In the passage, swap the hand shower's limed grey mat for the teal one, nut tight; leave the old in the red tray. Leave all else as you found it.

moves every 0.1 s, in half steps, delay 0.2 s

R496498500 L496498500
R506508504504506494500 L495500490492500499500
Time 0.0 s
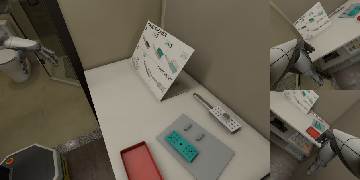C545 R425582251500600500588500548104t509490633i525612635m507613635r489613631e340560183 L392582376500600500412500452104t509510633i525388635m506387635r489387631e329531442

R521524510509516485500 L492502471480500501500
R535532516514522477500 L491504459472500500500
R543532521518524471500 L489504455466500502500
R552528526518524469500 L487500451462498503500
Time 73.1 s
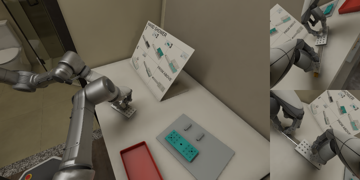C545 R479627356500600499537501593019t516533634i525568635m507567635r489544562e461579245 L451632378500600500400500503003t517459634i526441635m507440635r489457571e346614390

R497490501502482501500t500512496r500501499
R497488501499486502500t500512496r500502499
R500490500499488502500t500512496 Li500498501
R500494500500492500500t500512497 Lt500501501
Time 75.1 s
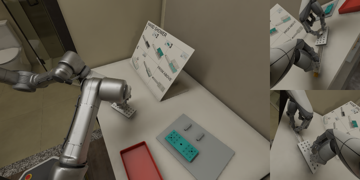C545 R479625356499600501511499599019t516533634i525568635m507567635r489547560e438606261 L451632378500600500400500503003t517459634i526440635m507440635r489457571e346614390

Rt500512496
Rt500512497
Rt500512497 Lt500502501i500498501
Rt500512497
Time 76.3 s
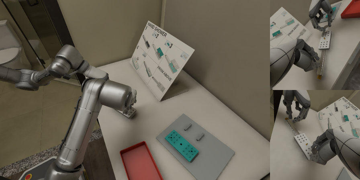C545 R488622342500600500523500597018t516533633i525568635m507567635r489547560e434609257 L453622376500600500400500496008t517461634i526437635m507438635r489457571e351612389

R537518436500516500500t500512497e496508469 L521496481503466499500t500503500i500498500e531492482
R522536462t500512497e487512482 L522496480501466498500t499506500i500494500m500494500e532484498
R508548484498502499500t500512497 L522498482500466500500t500502500i500498500m500499500e534480499
R500544496t500512497i500494498 L522498482500466500500t499504500i500496500m500496500e538478497
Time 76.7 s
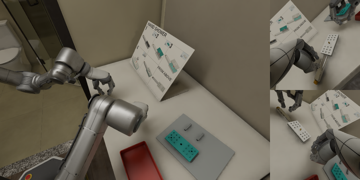C545 R496626328499600501533499594019t516533633i525568635m507567635r489547560e433611249 L458621372500600500404500471016t516465634i526434635m507433635r489457571e358611385

R496536500t500512496 L522498482500466500500t500502500i500498500m500498500e538476495
R496524500t499512496 L521496481501466498500t499505500i500495500m500494500e541476494
R497514501t500507498i499497499m500497499 L522496480501466498500t500502500i500498500m500498500e543474490
R497506501t500501500i499499500m500499500 L523496480500466500500t499504500i500496500m500496500e545470487
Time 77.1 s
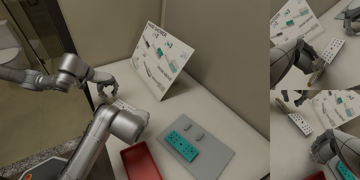C545 R497635327500600500533500594018t516533633i526568635m507567635r489547560e430613248 L463621368500600500415500447024t515469634i526429635m507429635r489457571e366606384

R497500501500502500500t500499500i499500500m500501500 L522496482500468500500t500502500i500498500m500499500e545472482
Ri500501500 L520496483500470500500t499505500i500495500m500495500e540480471
Rt500499500i500501500m500501500 L517498484500474500500t500502500i500499500m500498500e533486465
Ri500502500m500501500 L513496488502480501500t499504500i500496500m500496500
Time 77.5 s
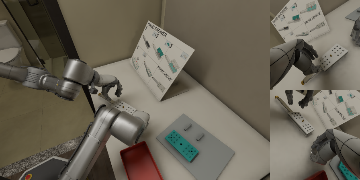C545 R497636327499600500534500594022t515531634i526569635m507568635r489547560e430614248 L469621364500600500431500428031t515473634i526425635m507426635r489457571e375601379

Rt499496500i500504500m500504500 L505498494502488501500t499506500i500494500m500494500
Rt499492500i500509500m500509500r500498504 L501498498501494498500t498509500i500490500m500491500
Rt498490500i500513500m500511500r500499505 Lt498511500i500489500m500489500
Rt499494500i500513500r500499506 Lt498511500i500489500m500489500
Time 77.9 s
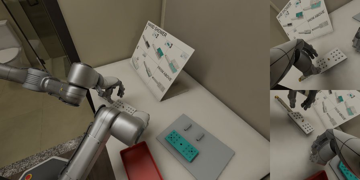C545 R497636327499600500534500594030t515527634i526573635m507573635r489546561e430614248 L471621362500600501439500421045t514479634i526418635m507418635r489457571e378600375

Ri500505500r500499506 Lt498510500i500491500m500490500
Rt500499500i500499500r500499505
Rr500498504
Ri500498500m500501500
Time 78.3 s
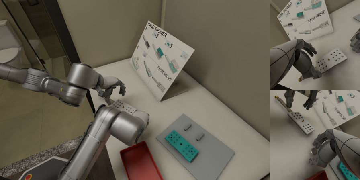C545 R497636327499600500534500594045t514521634i526583635m507580635r489545569e430614248 L471621362500600501439501421070t512492634i526406636m507405635r489457571e378600375

R496496500
Ri500499500
hold
hold
R497478501 L511504492
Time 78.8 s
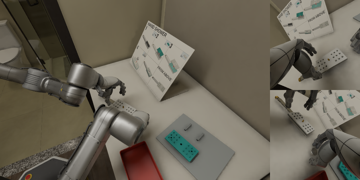C545 R496636327499600500534500594045t514521634i526581635m507581635r489543571e430614248 L471621362500600501439501421071t511493634i526406635m507405635r489457571e378600375

R497456501 L524512483498502499500
R498444499 L531516478
R498440499t500498500i500502500m500502500 L531522480m500501500
R499452502t500497500i500503500m500503500 L521528486i500501500
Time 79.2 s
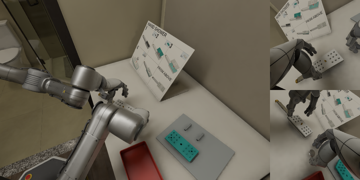C545 R496628327500600500534500594045t514521634i526581635m507581635r489543571e432612248 L476623359500600500438500421071t511493634i526406635m507405635r489457571e381598372

R497472501i500502500m500502500 L508530493t500495500i500503500m500504500r500500498
R497486501t499495500i500504500m500504500 L501528498t500499500m500503500r500500501
R497492501t500498500i500502500m500501500 L498524499t501496500i500505500m500505500r500500501
R497494501500498500500t499496500i500505500m500504500 L496514498t501495500i500508500m500507500r500500501
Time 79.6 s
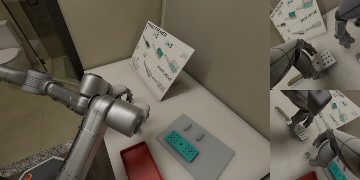C545 R496621327500600500534500594053t513516634i526585635m507585635r489543571e435610249 L479631357500600500438500421066t512491634i526409635m507408635r489457571e382598368

R497494501t500499500i500501500m500501500 L496504500t501491500i500510500m500510500
Rt499496500i500504500m500505500 Lt502490500i500505500m500506500
Rt499493500i500506500m500507500 Lt500500499i500501500m499500500
Rt499493500i500507500m500507500 L497498501t500494499i499503499m500502499r500500499
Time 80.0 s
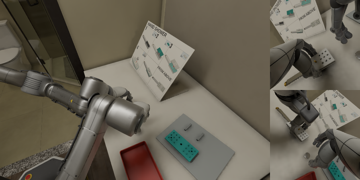C545 R496621327499600500533500594059t512513634i526589635m507589635r489543571e435609249 L479632357500600500438500421055t513486635i526415636m507415636r489457571e381599368

Lt501487498i499507499m500506498r500500497
Lt501482498i499509499m500508498r500500497
Lt501483498r500500497
Lt501482498i499510499m499509499r500500497
